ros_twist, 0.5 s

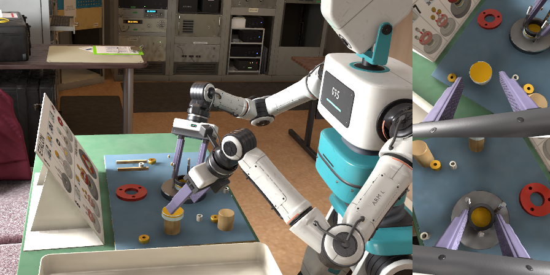R 508 -146 62, 20 44 -88, 91 -42 0, 55. L 540 90 111, 39 -44 -81, -75 -66 0, 74. Base. Camera 690 1236 766, -16 -91 -38, -99 14 7

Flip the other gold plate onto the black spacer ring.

right_twist: {linear: {x: 0.000, y: 0.000, z: 0.000}, angular: {x: 0.00, y: 0.00, z: 0.00}}
right_gripper: {position: 0.074}
left_twist: {linear: {x: 0.008, y: -0.008, z: -0.014}, angular: {x: 0.00, y: 0.00, z: 0.00}}
left_gripper: {position: 0.074}
cmd_vel: {linear: {x: 0.000, y: 0.000}, angular: {z: 0.000}}
